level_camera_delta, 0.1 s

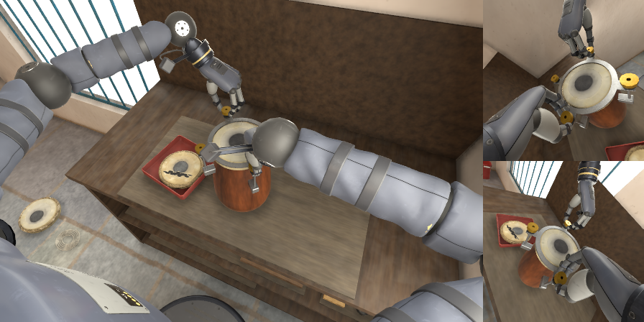R 10 492 356, -1 100 0, -13 0 99, 18, tips 13 29 125, 25 63 126, 6 62 125, -10 41 57, -22 42 52. L -62 491 547, 0 100 0, -92 0 39, 19, tips 14 -28 124, 24 -63 126, 6 -62 125, -10 -41 57, -22 -41 52. Base. Camera 789, -3 80 60, 100 4 0

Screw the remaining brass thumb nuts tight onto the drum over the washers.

R499500501500547500485t505520494i498490497m501492497r500500500l500500499 L499500499500546500485t502483495i498511496m500508497r500499499l500499499
